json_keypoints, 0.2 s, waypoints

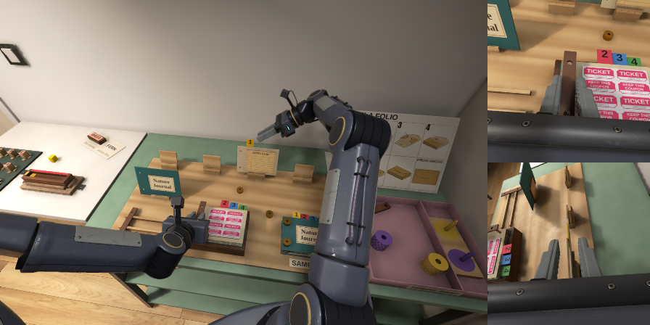R 614 -356 191, 30 77 -57, 82 -52 -26, 24. L 440 -61 111, 66 -42 -62, -53 -85 0, 18. Base. Camera 47 -35 713, 64 -29 -71, -41 -91 0
{"right": {"points": [577.6, -448.2, 259.3, 596.2, -345.1, 196.9, 631.7, -367.5, 185.4]}, "left": {"points": [360.5, -10.5, 185.9, 430.2, -76.6, 111.5, 450.2, -44.6, 111.3]}, "base": [0.0, 0.0, 0.000]}

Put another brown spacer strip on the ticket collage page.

{"right": {"points": [577.9, -446.9, 258.7, 596.5, -343.8, 196.3, 632.0, -366.3, 184.8]}, "left": {"points": [360.9, -10.2, 185.4, 431.1, -75.5, 111.0, 450.0, -45.1, 110.9]}, "base": [0.0, -0.1, 0.000]}
